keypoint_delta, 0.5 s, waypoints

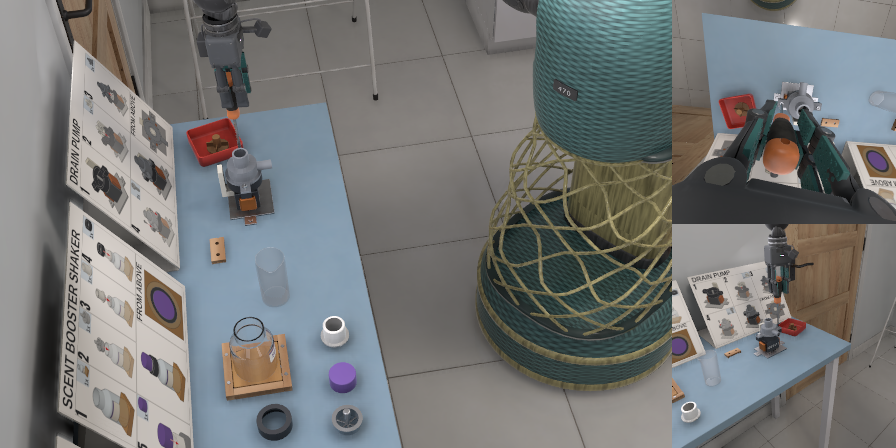R -264 1188 1474, 3 100 -2, -4 -2 -100, 31. Camera 1433, -4 73 68, 100 6 0

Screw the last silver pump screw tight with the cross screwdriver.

R499466497490499472512500537
